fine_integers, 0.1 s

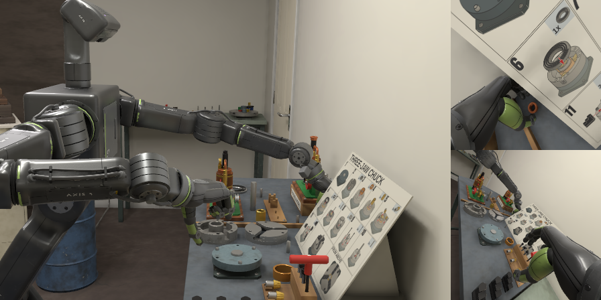R 363 -336 201, 28 31 -91, 61 68 41, 66, tips 15 6 124, 24 87 125, 7 87 125, -10 40 66, -21 39 59. L 726 136 39, 0 0 -100, -97 25 0, 42, tips 15 -18 124, 24 -75 125, 7 -75 125, -10 -40 66, -21 -39 60. Base. Camera 354 -1243 546, 3 98 -21, 100 -3 3
36287,-33581,20093,10501,27359,5893,6632,1500,589,12433,2399,8710,12516,683,8733,12504,-993,4036,6563,-2120,3934,5950,72637,13622,3901,-19286,24786,24,4193,1472,-1820,12423,2373,-7519,12518,665,-7506,12543,-993,-4024,6577,-2122,-3904,5972,0,0,0

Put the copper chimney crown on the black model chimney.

36290,-33586,20086,10501,27358,5885,6622,1497,617,12434,2401,8790,12510,679,8749,12506,-996,4039,6578,-2164,3924,5889,72534,13752,2158,-19282,24778,-112,4217,1481,-1803,12424,2370,-7551,12513,662,-7511,12540,-996,-4028,6593,-2078,-3882,5918,-1,20,2
